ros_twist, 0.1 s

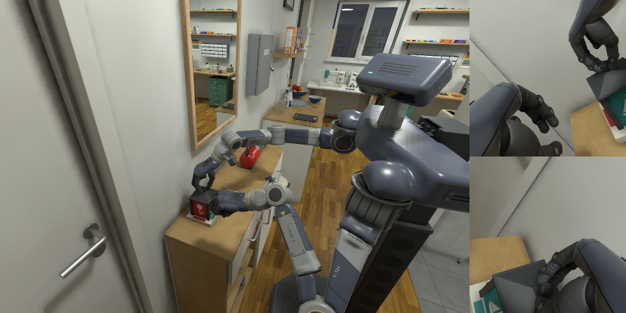R 613 35 147, 4 2 -100, 82 57 4, 12, tips 14 33 124, 23 60 125, 6 60 124, -10 43 56, -22 42 51. L 497 165 167, 42 -5 -91, -91 -1 -42, 17, tips 15 -31 124, 24 -62 125, 7 -63 125, -10 -40 66, -21 -39 60. Base. Camera 317 698 712, 21 -84 -49, -96 -26 3

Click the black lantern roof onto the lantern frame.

right_twist: {linear: {x: 0.001, y: -0.003, z: -0.005}, angular: {x: 0.00, y: 0.00, z: 0.00}}
right_gripper: {position: 0.000}
right_thumb: {thumb_x: 0.000, thumb_y: 0.000, thumb_z: 0.000}
right_index: {index_x: 0.000, index_y: 0.000, index_z: 0.000}
right_middle: {middle_x: 0.000, middle_y: 0.000, middle_z: 0.000}
right_ring: {ring_x: 0.000, ring_y: 0.000, ring_z: 0.000}
right_little: {little_x: 0.000, little_y: 0.000, little_z: 0.000}
left_twist: {linear: {x: 0.000, y: 0.000, z: 0.000}, angular: {x: 0.00, y: 0.00, z: 0.00}}
left_gripper: {position: 0.017}
left_thumb: {thumb_x: 0.000, thumb_y: 0.000, thumb_z: 0.000}
left_index: {index_x: 0.000, index_y: 0.000, index_z: 0.000}
left_middle: {middle_x: 0.000, middle_y: 0.000, middle_z: 0.000}
left_ring: {ring_x: 0.000, ring_y: 0.000, ring_z: 0.000}
left_little: {little_x: 0.000, little_y: 0.000, little_z: 0.000}
cmd_vel: {linear: {x: 0.000, y: 0.000}, angular: {z: 0.00}}
